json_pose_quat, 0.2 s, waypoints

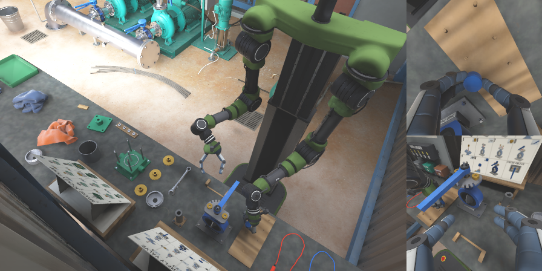R 448 -137 1046, 65 50 -57, 60 -80 0, 69, tips 0 -44 145, 12 43 146, -12 43 147. L 489 143 857, 0 0 -100, 63 78 0, 24, tips 0 20 145, 12 -20 146, -12 -21 146. Base. Camera 1039 209 2207, -51 -35 -79, -61 79 3
{"right": {"position": [0.448, -0.137, 1.046], "rotation": [0.149, -0.841, -0.281, -0.438], "gripper": 0.069, "thumb": [0.000, -0.044, 0.145], "index": [0.012, 0.043, 0.146], "middle": [-0.012, 0.043, 0.147]}, "left": {"position": [0.489, 0.143, 0.857], "rotation": [0.002, 0.332, 0.943, 0.001], "gripper": 0.024, "thumb": [0.000, 0.020, 0.145], "index": [0.012, -0.020, 0.146], "middle": [-0.012, -0.021, 0.146]}, "base": [0.000, 0.000, 0.000]}

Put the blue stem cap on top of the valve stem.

{"right": {"gripper": 0.070}, "left": {"position": [0.500, 0.140, 0.916], "rotation": [0.002, 0.369, 0.929, 0.000], "gripper": 0.009, "thumb": [0.000, 0.006, 0.140], "index": [0.012, -0.009, 0.143], "middle": [-0.012, -0.009, 0.142]}}
